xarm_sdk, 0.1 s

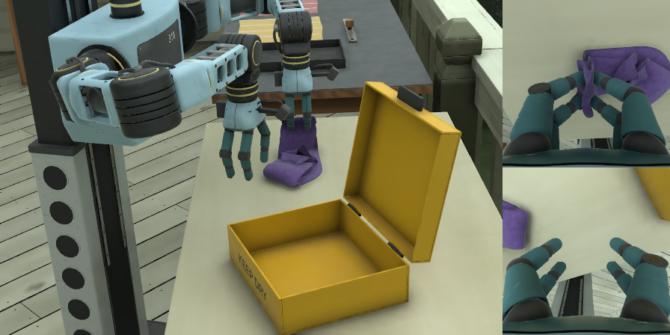R 323 -103 911, 0 0 -100, -7 -100 0, 60, tips 18 -38 131, 19 38 131, -19 38 131, -19 -38 131. L 338 203 867, 2 -4 -100, 28 -96 4, 1, tips 19 11 129, 19 -6 128, -19 -8 128, -19 9 129. Base. Camera 813 -1422 1572, -31 85 -43, 95 32 -6
right.set_servo_cartesian([322.5, -102.9, 910.6, -180.0, -0.1, -4.3])
right.set_gripper_position(456)
right.move_thumb(18.3, -38.4, 131.1)
right.move_index(18.6, 37.7, 131.1)
right.move_middle(-18.6, 37.6, 131.0)
right.move_ring(-18.6, -37.6, 131.0)
left.set_servo_cartesian([338.4, 203.5, 867.0, 177.7, -0.4, 16.0])
left.set_gripper_position(10)
left.move_thumb(18.6, 11.0, 128.6)
left.move_index(18.6, -6.5, 127.7)
left.move_middle(-18.6, -8.3, 128.1)
left.move_ring(-18.6, 9.0, 128.5)
base.move(0.0, 0.0, 0.0)

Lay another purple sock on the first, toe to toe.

right.set_servo_cartesian([322.1, -105.0, 910.3, -180.0, 0.0, -14.2])
right.set_gripper_position(537)
right.move_thumb(18.3, -44.4, 131.1)
right.move_index(18.6, 44.2, 131.2)
right.move_middle(-18.6, 44.1, 131.0)
right.move_ring(-18.6, -44.1, 131.0)
left.set_servo_cartesian([347.4, 165.0, 891.4, 177.7, -0.3, 9.0])
left.set_gripper_position(0)
left.move_thumb(18.6, -6.1, 119.9)
left.move_index(18.6, 18.2, 112.5)
left.move_middle(-18.6, 16.9, 112.8)
left.move_ring(-18.6, -17.1, 112.5)
base.move(0.2, -0.1, 0.0)
